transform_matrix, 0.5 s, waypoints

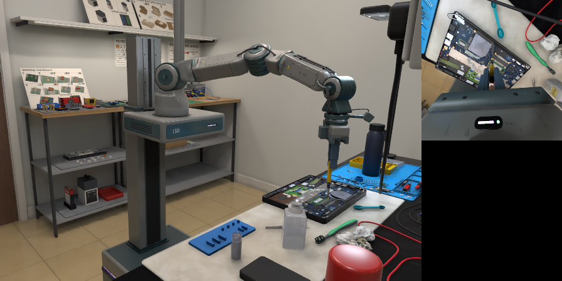R 750 70 130, 2 0 -100, 64 -77 1, 10. Base. Camera 1150 -847 409, -69 69 -23, 70 71 2
matrix: 0.769 0.639 0.021 0.750 0.639 -0.770 0.002 0.070 0.017 0.011 -1.000 0.130; gripper: 0.010
base: 0.000 0.000 0.000

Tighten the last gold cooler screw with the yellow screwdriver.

matrix: 0.821 0.570 0.017 0.751 0.570 -0.821 0.004 0.070 0.016 0.007 -1.000 0.134; gripper: 0.000
